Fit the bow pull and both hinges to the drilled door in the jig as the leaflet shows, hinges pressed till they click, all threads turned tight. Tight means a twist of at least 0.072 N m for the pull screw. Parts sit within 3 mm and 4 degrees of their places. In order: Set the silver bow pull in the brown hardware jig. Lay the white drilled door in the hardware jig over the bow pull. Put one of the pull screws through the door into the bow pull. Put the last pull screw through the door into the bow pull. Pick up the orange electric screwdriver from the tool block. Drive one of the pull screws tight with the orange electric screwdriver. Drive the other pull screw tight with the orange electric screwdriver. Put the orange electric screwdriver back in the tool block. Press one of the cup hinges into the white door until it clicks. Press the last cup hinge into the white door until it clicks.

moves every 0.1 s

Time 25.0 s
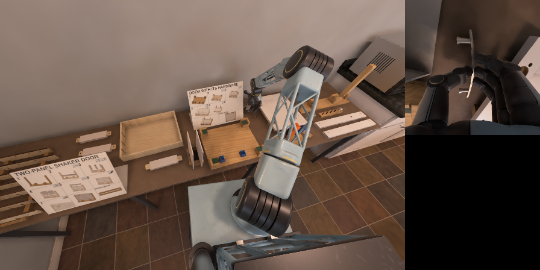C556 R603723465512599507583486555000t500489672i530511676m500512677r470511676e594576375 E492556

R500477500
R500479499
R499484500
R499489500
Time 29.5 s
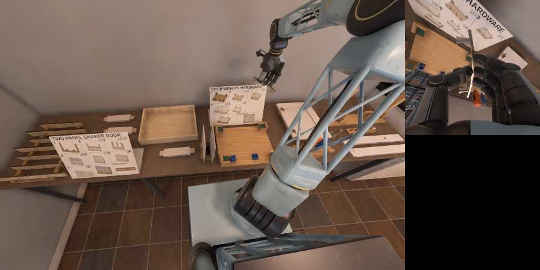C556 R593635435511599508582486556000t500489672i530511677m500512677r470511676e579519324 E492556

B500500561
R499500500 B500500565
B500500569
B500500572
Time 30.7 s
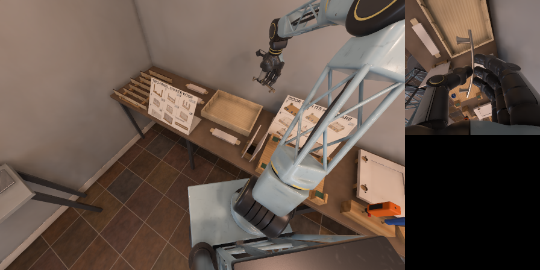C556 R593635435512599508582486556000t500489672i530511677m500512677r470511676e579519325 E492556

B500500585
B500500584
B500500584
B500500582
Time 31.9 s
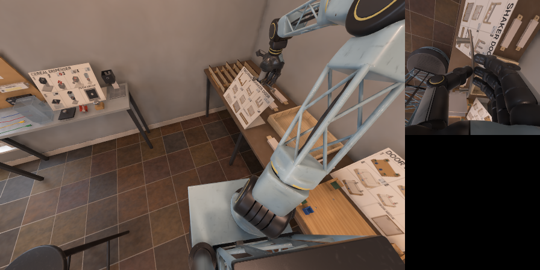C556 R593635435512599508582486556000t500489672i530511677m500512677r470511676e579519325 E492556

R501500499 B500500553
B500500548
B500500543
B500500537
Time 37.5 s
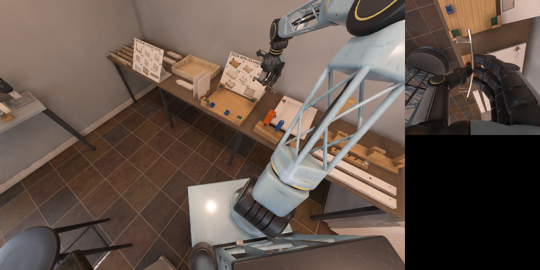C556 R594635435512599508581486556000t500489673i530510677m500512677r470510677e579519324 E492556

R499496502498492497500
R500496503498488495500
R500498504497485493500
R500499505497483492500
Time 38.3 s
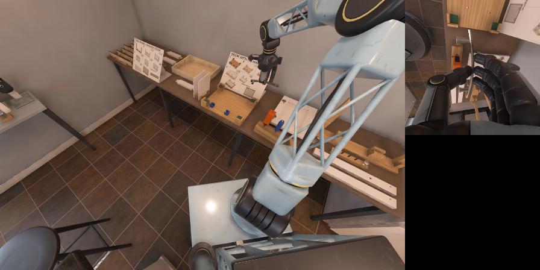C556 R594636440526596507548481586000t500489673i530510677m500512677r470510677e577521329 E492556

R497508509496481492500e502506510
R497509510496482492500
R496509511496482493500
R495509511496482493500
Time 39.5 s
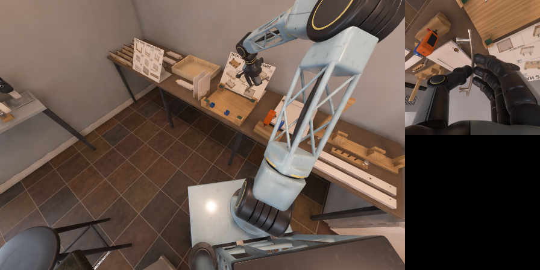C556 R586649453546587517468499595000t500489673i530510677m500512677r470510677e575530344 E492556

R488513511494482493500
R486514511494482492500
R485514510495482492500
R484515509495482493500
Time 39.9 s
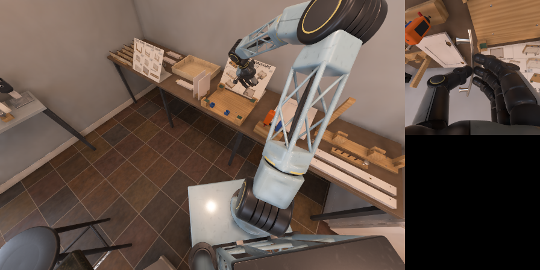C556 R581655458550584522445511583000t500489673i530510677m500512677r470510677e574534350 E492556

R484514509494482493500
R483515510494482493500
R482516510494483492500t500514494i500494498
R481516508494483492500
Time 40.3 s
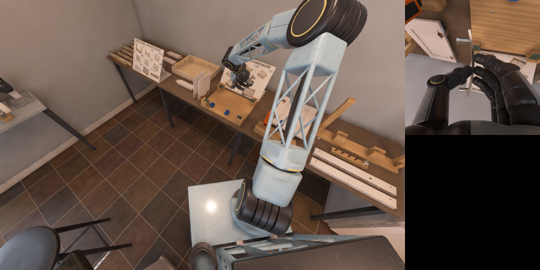C556 R574661462552581527428525564000t500489673i530510677m500512677r470510677e570538355 E492556

R481516508494483492500e494511513
R481517507494482492500
R481518507494482492500
R479518506494482493500
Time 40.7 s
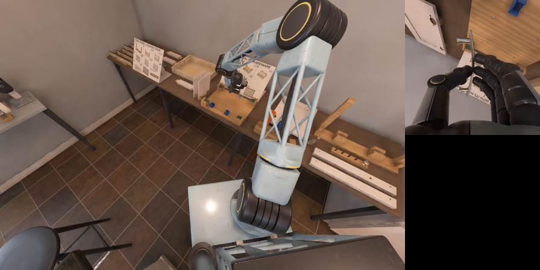C556 R566669466553578533418539541000t500489673i530511678m500512677r470510677e567543361 E492556

R479519506494483492500
R480519505494483492500
R478521504494483492500e492513513
R478521504494482492500
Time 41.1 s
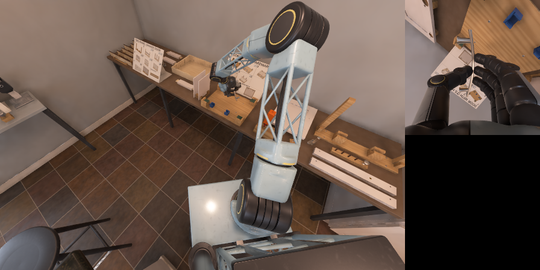C556 R558677468553575539415551516000t500489673i530511678m500512677r470510677e563547366 E492556

R479523503494482492500
R480523503494483492500
R479524501494483492500
R481525501494483491500
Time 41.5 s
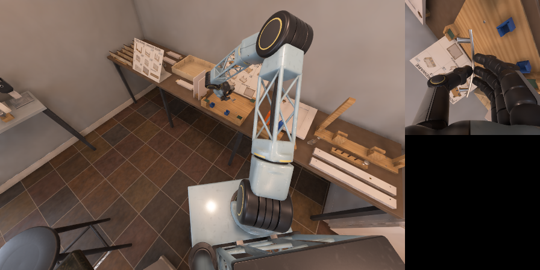C556 R550685470551574545420559493000t500489673i530511678m500512677r470510677e559553371 E492556

R481526500494483491500e490516512
R481528500494483491500e491517513
R483529500494483492500e491518513
R485530499494484492500
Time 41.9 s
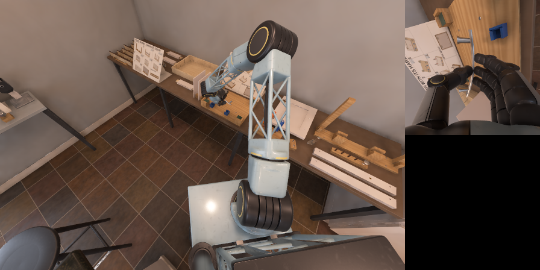C556 R541698470548572551435568466000t500489673i530511678m500512677r470510677e554560377 E492556

R488531499494485492500
R490530499495486493500
R493528499496488494500
R495523499497490495500e497515508
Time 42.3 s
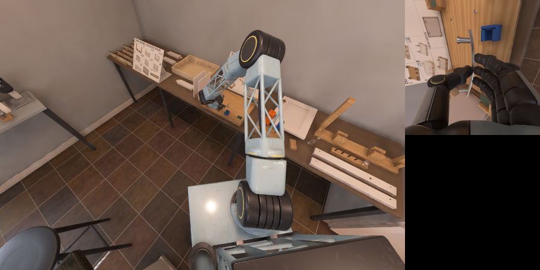C556 R537711470545571554450570449000t500489673i530511678m500512677r470510677e550568381 E492556

R498517499498493496500
R500511500499496498500
R500505499499498499500
R499501499
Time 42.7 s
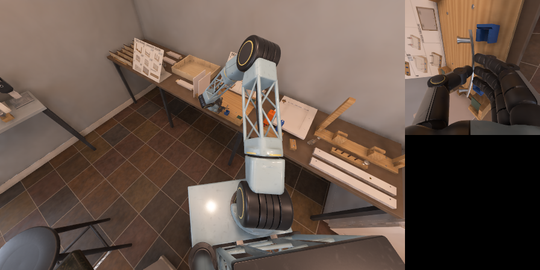C556 R536716470544570556457571444000t500489673i530511678m500512677r470510677e549571383 E492556

hold
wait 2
R500501499i500492497m500489496
R499503498
R499506497499500500500
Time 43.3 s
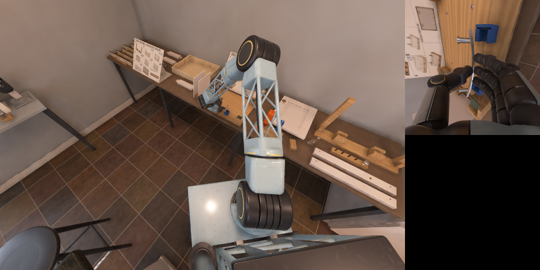C556 R536716470544571556457571444000t500489673i530511678m500512678r470510677e549572384 E492556

R499508496
R499509497499501499500
R499509498
R499509499
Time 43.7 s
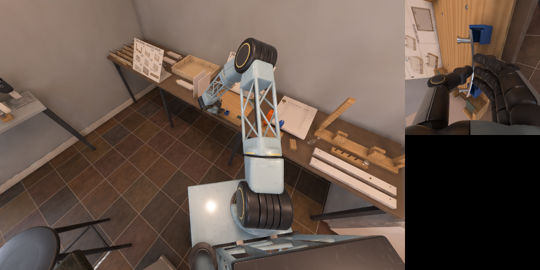C556 R536720469545571554457570443000t500489674i530511678m500512678r470510677e548574385 E492556

R500507499
R501505500
R500503501t500510496i500494498m500492497r500494498
Rt500503498i500498499m500497499r500498499
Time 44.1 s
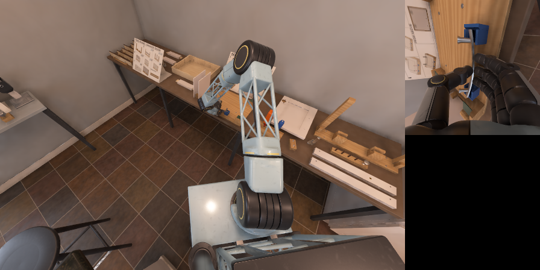C556 R536723469545571554457570443000t500489674i530511678m500512678r470510677e547576386 E492556

Rt500499500i500500499m500501500r500501500
hold
Rt500499500i500501500m500501500r500501500
Rt500499500r500501500
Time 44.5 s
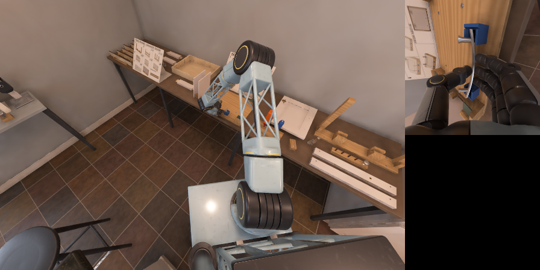C556 R536723469545571554457570443003t500487674i530513678m500514678r470511678e547576386 E492556

Rt500497500i500502500m500502500r500503500
Rm500503500
Rm500503499
Rt500501500
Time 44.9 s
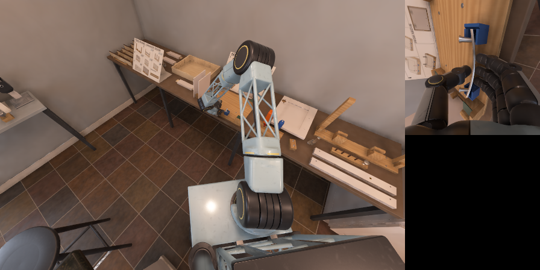C556 R536723469545571554457570443007t500485674i530515678m500515678r470514678e547576386 E492556

Rt500501500
R501500500
R501499500
R501498500m500502501
R500497499m500502501
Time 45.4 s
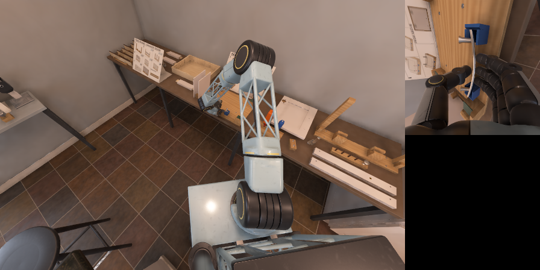C556 R536722469545571554457570443008t500486674i530515678m500517677r470515678e547576386 E492556

R499495498m500500501
R498494498m500499500e503496498
R497494497
R497495496
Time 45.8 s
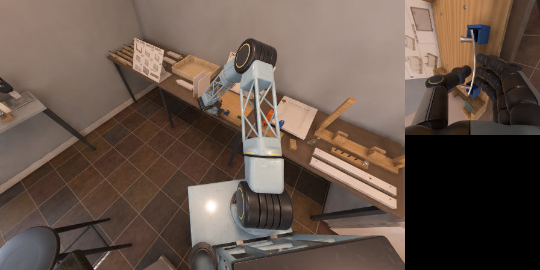C556 R535720468545571554457570443008t500486674i530515678m500517678r470515678e548574385 E492556

R497496497
Rt500499501i500501500r500501500
Rt500497501r500502500
Rt500496501i500502500
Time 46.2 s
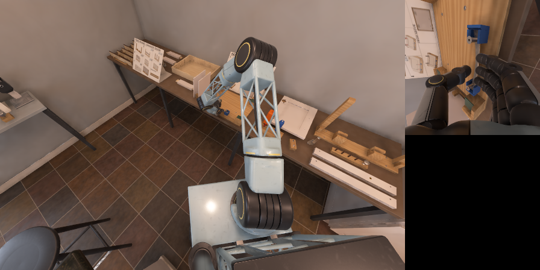C556 R534719467545571554457570443009t500484674i530516678m500517678r470516678e548573384 E492556

Rt500496501i500501500m500501500
R499498499
R497495497
R495489494t500499501
R494482492
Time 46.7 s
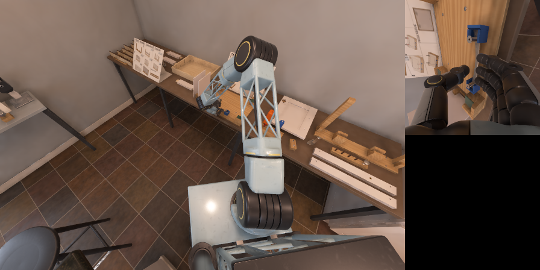C556 R533717466545571554457570443013t500481675i530517678m500517678r470517678e547571383 E492556

R495472491501501501500
R497463491501502502500t500498500i500502500m500502500r500502500e506470483
R502455491502503504500t500494500i500506500m500505500r500506500e512465478
R507451491503504506500t500491500i500509500m500508500r500509500e515461474
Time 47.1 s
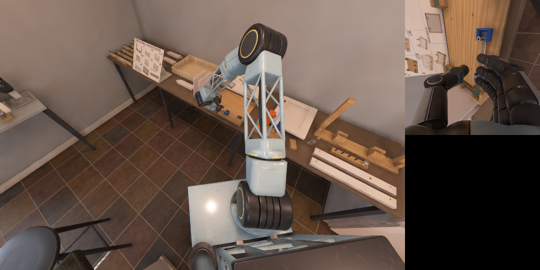C556 R532703462544571555454570446017t500479676i530519678m500519678r470519678e549559377 E492556

R514450490504506507500t500489500i500511500m500510500r500511500e517459470
R520451490504507508500t500491500i500509500m500509500r500509500e519459467
R528455488505508509500e522461464
R533457487505508510500e524463461
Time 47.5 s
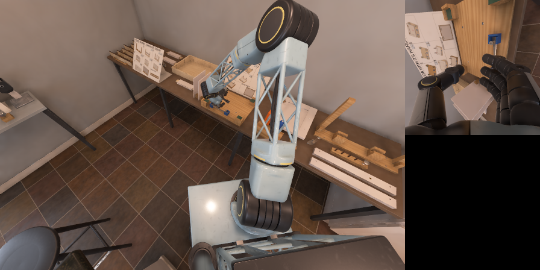C556 R540683458541572556441568455038t500469676i530530678m500530678r470530678e557543363 E492556

R537461485505508511500
R541465485505508511500
R544470485505508511500
R547473485505508512500
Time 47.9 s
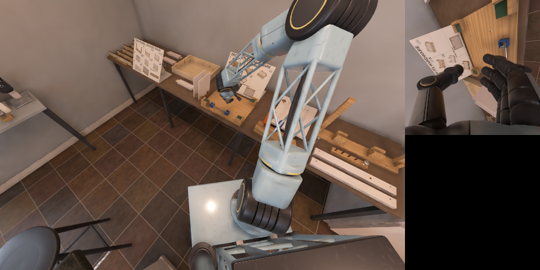C556 R556668451536574557427560468040t500468676i530530678m500531678r470530678e566529346 E492556

R549476484505508512500e522477461
R550478484505508512500e521481462
R550482484505508512500e519484464
R552484484505508513500e518486465
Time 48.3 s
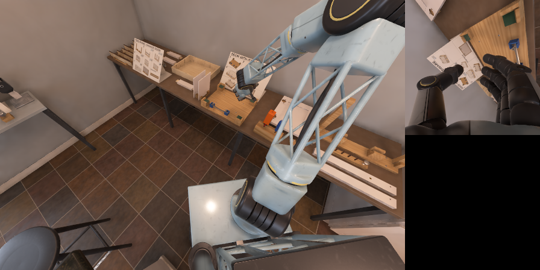C556 R573660445531575559416550480040t500467676i530530678m500531678r470531678e574520330 E492556

R553486483505508513500e518489467
R553488484504508513500
R548492486504507513500
R544494487503506512500
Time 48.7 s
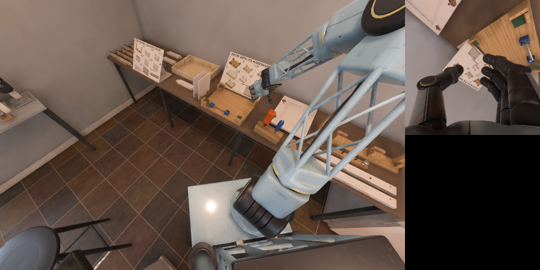C556 R596654438522576562405532495040t500467676i530530678m500531678r470531678e581517317 E492556

R542495487503506511500
R542496488503506511500
R542497488503506511500
R547499487503506512500
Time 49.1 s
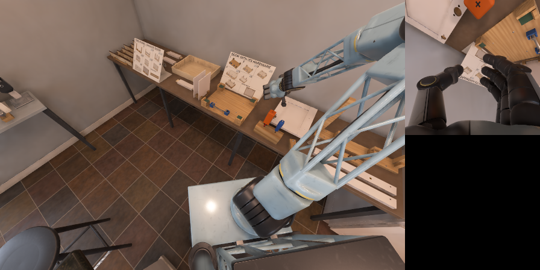C556 R614652432516576563402517505040t500467676i530530678m500531678r470531678e591517309 E492556

R551500486503506514500
R554502485503507516500
R555503485502507517500e523509491
R554505485502507517500e523511496
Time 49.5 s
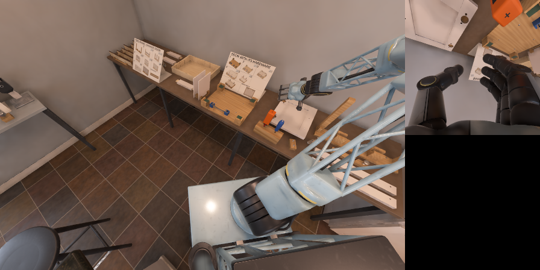C556 R635653426506576565401494515040t500467676i530530678m500531678r470531678e602521303 E492556

R555507485502507516500e524513500
R554510485501507517500e527517502
R553512486501506517500e530521503
R553515486500506517500e533524504
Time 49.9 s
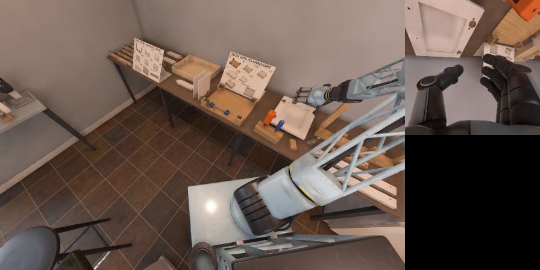C556 R657657420493574567408470524040t500467676i530531678m500531678r470531678e613527303 E492556

R552517486500507518500e535528506
R551520487499507518500e537532507
R550523487499506518500e538537507
R548526488498506518500e539541508
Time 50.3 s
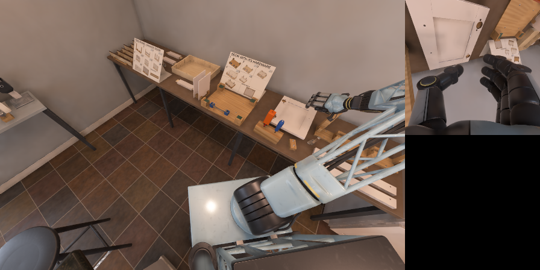C556 R678665414480571567421448532040t500467676i530531678m500531678r470531678e628540306 E492556

R546530489498506518500e539545508
R542534490498505518500e538550509
R539538491497505518500e537555510
R533541493497505517500e534557509
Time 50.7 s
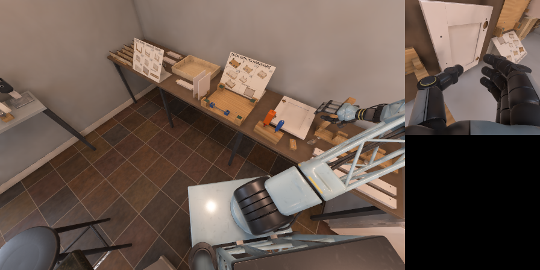C556 R695678409467567567440431540040t500467676i530531678m500531678r470531678e644561310 E492556

R528542495497505515500e530557509
R521542497497504513500e524554509
R515541499497503511500e519550508
R509537500498503509500e515544508
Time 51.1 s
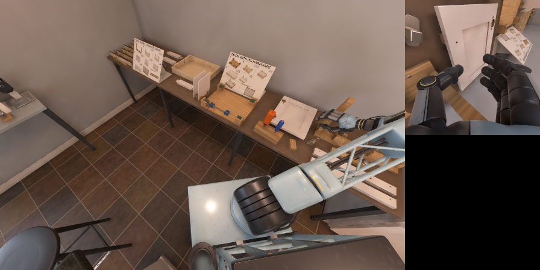C556 R704695408457562565458422546040t500467676i530531678m500531678r470531678e654584314 E492556

R506533500498502507500e510536504
R503523500498502504500
R501515500499501502500
R500506500
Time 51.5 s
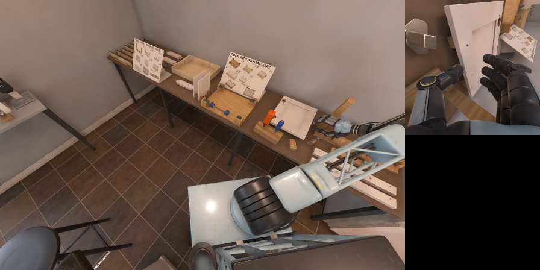C556 R706706408454560565465420549040t500467676i530531678m500531678r470531678e658596315 E492556

R500502500
hold
hold
hold
R500503500501500501500
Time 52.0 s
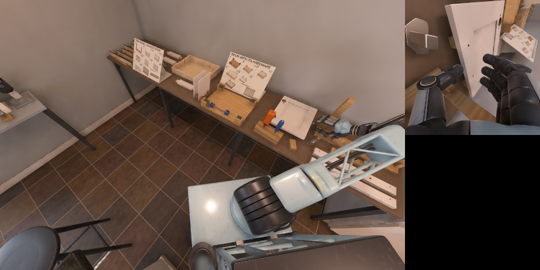C556 R706707408454560565465420549040t500467676i530531678m500531678r470531678e658596315 E492556

R499508501502500502500
R498517503503500503500
R497523505505500504500
R496526507506500504500
